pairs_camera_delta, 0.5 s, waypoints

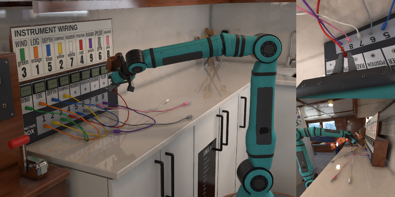R -168 -50 1776, -52 49 70, -72 19 -67, 13. Camera 541, -2 -97 -25

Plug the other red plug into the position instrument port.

position x=-56 y=-2 z=-59 rotation rx=-0.8 ry=-14.9 rz=-4.0 grip=-12
